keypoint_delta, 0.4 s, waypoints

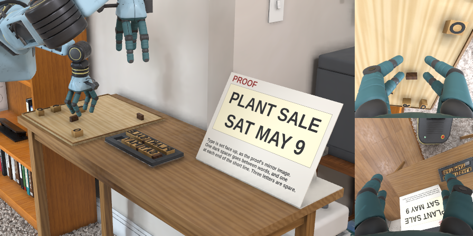R -112 310 1336, 0 100 0, -30 0 95, 112, tips 19 -66 131, 19 66 131, -19 66 131, -19 -66 131. L -350 667 1927, -3 100 4, -67 1 -74, 39, tips 18 27 131, 19 -28 132, -19 -27 131, -19 27 131. Base. Camera 736, 0 34 94, 100 0 0

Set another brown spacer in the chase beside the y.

R500500500500500500500500500t500500500i500500500m500500500r500500500 L447513560492499496494501506t500500500i500500500m500500500r500500500 B500500500
